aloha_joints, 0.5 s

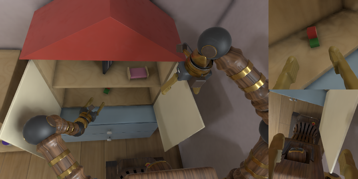R joints 155 4 64 60 153 110 -128, 363 -32 1042, 0 0 -100, 0 -100 0, 100. L joints 121 35 3 113 128 -53 -10, 539 273 593, 84 -42 -34, -44 -90 1, 58. Torso joints 71. Camera 100 211 1500, 50 -16 -85, -9 -99 13
[2.105, 0.614, 0.049, 1.974, 2.234, -0.932, -0.176, 0.58, 2.710, 0.074, 1.123, 1.044, 2.678, 1.922, -2.236, 1.00, 0.071]

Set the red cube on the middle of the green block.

done
